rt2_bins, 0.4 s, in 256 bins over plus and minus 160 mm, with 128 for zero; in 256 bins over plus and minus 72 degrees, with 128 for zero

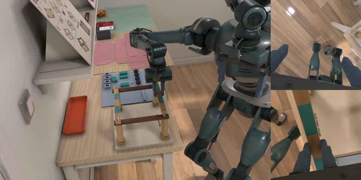R 401 -177 167, 0 0 -100, 82 -58 0, 21. L 450 214 398, 0 0 -100, 0 -100 0, 110. Base. Camera 1086 547 840, -51 -66 -55, -76 65 -8

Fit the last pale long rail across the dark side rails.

0 128 128 120 128 128 128 255 128 128 128 128 128 128 0 128 128 128
